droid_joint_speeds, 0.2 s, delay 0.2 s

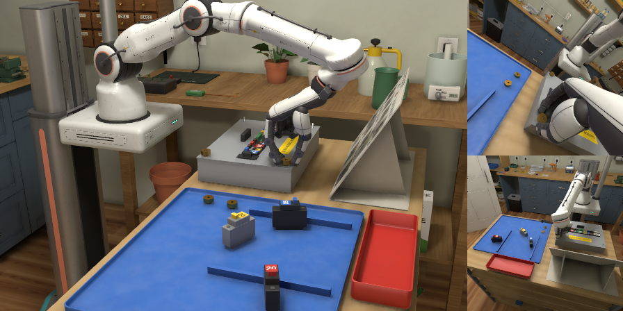R joints 12 59 47 -61 143 117, 638 -165 95, 0 0 -100, -99 11 0, 20, tips 21 45 177, 34 86 178, 9 86 178, -14 57 94, -30 56 84. Torso joints 578. Base. Camera 953 -1417 599, -32 88 -36, 94 34 -2

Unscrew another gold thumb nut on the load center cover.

[-0.21, -0.31, 0.56, -0.07, -0.76, -0.43, 0.98, 0.000, 0.000, 0.000, 0.000, 0.000, 0.000, 0.000, 0.000, 0.000, 0.000, -0.001, -0.018, 0.002, 0.005, -0.015, 0.001, 0.000, 0.000, 0.00]
